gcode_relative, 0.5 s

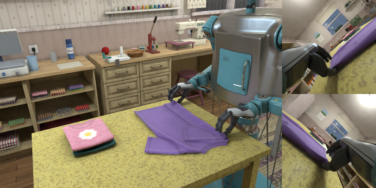R 336 -196 31, 64 4 -77, 77 4 64, 37, tips 15 20 124, 21 72 126, 4 72 125. L 317 163 33, 64 3 -77, -77 -3 -64, 35, tips 15 -21 125, 21 -72 125, 4 -71 125. Base. Camera 921 782 547, -34 -86 -38, -92 39 -5

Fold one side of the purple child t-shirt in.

T1 G91 G1 X-9.3 Y-0.1 Z12.5 A0.0 B0.0 C0.0 S36.2
T1 M100 (thumb) -0.1 4.1 0.7
T2 G91 G1 X-9.6 Y-0.3 Z12.7 A0.0 B0.0 C0.0 S34.1
T2 M100 (thumb) -0.4 -1.2 0.1
